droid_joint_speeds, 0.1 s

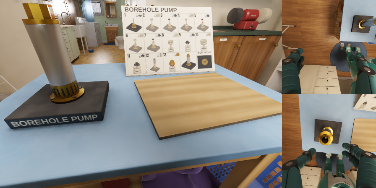R joints 138 18 -84 57 116 -94 149, 488 134 292, 0 1 -100, 17 -99 -1, 69, tips 0 -43 145, 12 42 147, -12 43 147. L joints 34 138 0 68 -47 116 -96, 341 509 492, 0 -1 -100, 0 -100 1, 126, tips 0 75 145, 12 -74 147, -12 -74 147. Torso joints 414. Base. Head -8 31. Camera 189 -11 207, 85 -11 -52, -13 -99 0

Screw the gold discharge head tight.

[0.06, 0.80, -0.01, 1.19, 0.18, 0.12, -0.53, 0.45, 0.000, 0.000, 0.000, 0.000, 0.000, 0.000, 0.000, 0.000, 0.000, 0.02, -0.02, -0.02, 0.01, -0.02, 0.00, -0.01, 0.00, 0.000, 0.000, 0.000, 0.000, 0.000, 0.000, 0.000, 0.000, 0.000, 0.003, 0.000, 0.000, 0.00, 0.00, 0.00]
